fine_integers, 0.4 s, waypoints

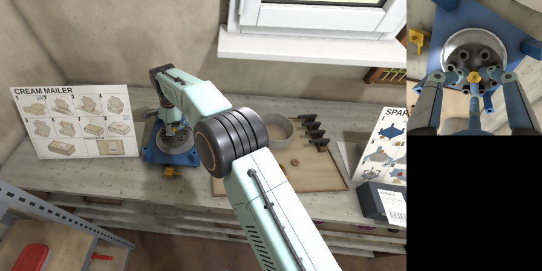R 457 508 926, 0 1 -100, 99 15 0, 20, tips 0 -19 145, 16 8 144, -15 10 145. Base. Camera 40 235 1545, 56 20 -81, 33 -94 0
45667,50791,92597,-20425,-23858,-96,2017,0,-1858,14491,1581,821,14449,-1503,965,14479,0,0,0

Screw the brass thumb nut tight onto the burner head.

45680,50684,92601,-28401,-13340,-23,524,0,-53,13543,-983,-327,12841,898,-746,12780,0,0,-1
